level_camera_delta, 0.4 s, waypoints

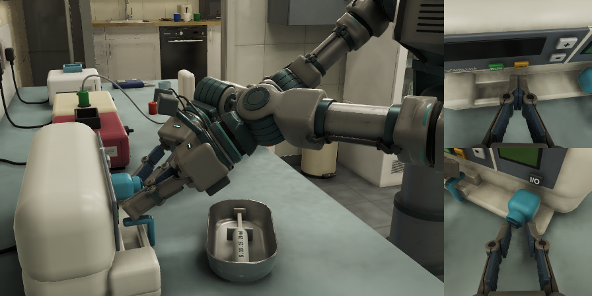R -131 306 713, -54 54 -65, -76 1 65, 25. L -118 276 552, -81 56 -16, -19 1 98, 0. Base. Camera 1225, 0 33 95, 100 0 0

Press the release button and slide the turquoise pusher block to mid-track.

R493506484501502500499 L500517502501500496500 B500500500
